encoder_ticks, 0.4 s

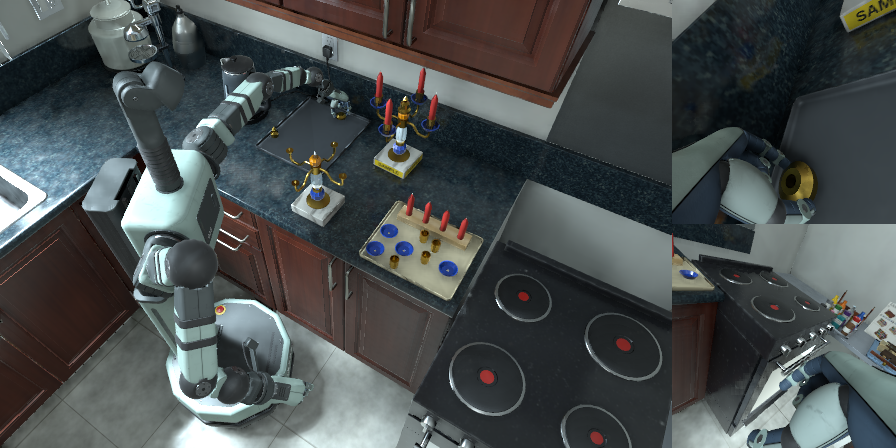R joints 147 18 -61 119 -63 -6 -19, 406 -396 138, 7 41 -91, 99 -17 0, 32, tips 13 9 104, 12 70 105, 5 37 62, -9 34 55. L joints 114 67 -12 38 -24 -35 -28, 431 724 22, 3 -8 -100, -93 -36 0, 22, tips 13 -15 104, 14 -63 106, 6 -37 53, -8 -35 48. Torso joints 767. Base. Camera 539 -769 1212, -6 62 -78, 100 7 -1
3716,2249,1353,3405,1326,1980,1833,32,13,9,104,12,70,105,5,37,62,-9,34,55,3342,2812,1911,2486,1773,1649,1726,22,13,-15,104,14,-63,106,6,-37,53,-8,-35,48,767,0,0,2048

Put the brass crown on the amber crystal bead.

3716,2251,1352,3403,1326,1980,1832,32,13,9,104,13,70,105,5,37,62,-9,34,55,3627,2718,1638,2672,1756,1690,1739,7,14,-30,101,15,-47,102,6,-38,53,-8,-35,47,767,0,0,2048
